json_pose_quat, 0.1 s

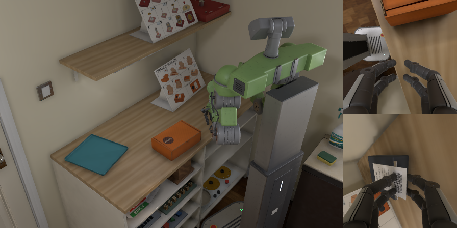R 620 -364 80, 56 -9 -82, -81 13 -57, 13, tips 19 -13 147, 18 16 147, -18 15 147, -18 -16 147. L 363 4 73, 0 0 -100, 100 -6 0, 16, tips 18 16 147, 18 -16 146, -18 -15 146, -18 15 146. Base. Camera -868 1191 1357, 66 -47 -58, -58 -81 0
{"right": {"position": [0.620, -0.364, 0.080], "rotation": [0.193, -0.618, 0.727, -0.228], "gripper": 0.013, "thumb": [0.019, -0.013, 0.147], "index": [0.018, 0.016, 0.147], "middle": [-0.018, 0.015, 0.147], "ring": [-0.018, -0.016, 0.147]}, "left": {"position": [0.363, 0.004, 0.073], "rotation": [0.000, -0.727, -0.687, 0.000], "gripper": 0.016, "thumb": [0.018, 0.016, 0.147], "index": [0.018, -0.016, 0.146], "middle": [-0.018, -0.015, 0.146], "ring": [-0.018, 0.015, 0.146]}, "base": [0.000, 0.000, 0.000]}

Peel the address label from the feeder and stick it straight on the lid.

{"right": {"position": [0.617, -0.363, 0.081], "rotation": [0.193, -0.617, 0.728, -0.228], "gripper": 0.010, "thumb": [0.018, -0.015, 0.147], "index": [0.018, 0.011, 0.147], "middle": [-0.018, 0.011, 0.147], "ring": [-0.018, -0.012, 0.147]}, "left": {"thumb": [0.018, 0.016, 0.146], "index": [0.018, -0.016, 0.147], "middle": [-0.018, -0.016, 0.146], "ring": [-0.018, 0.016, 0.146]}}
